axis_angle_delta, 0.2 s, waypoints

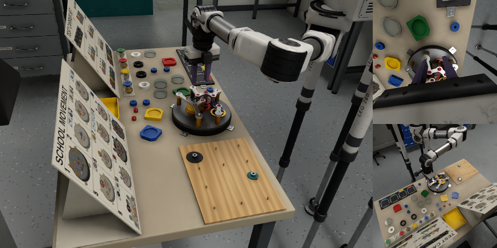R 600 -117 106, -1 0 -100, -98 -18 1, 37. Base. Camera 920 882 702, -21 -77 -61, -97 24 4

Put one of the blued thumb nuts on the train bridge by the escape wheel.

position: -2.7 -2.4 -2.0; rotation: -0.01 -0.01 1.00 6.5
base: 0.0 0.0 0.0
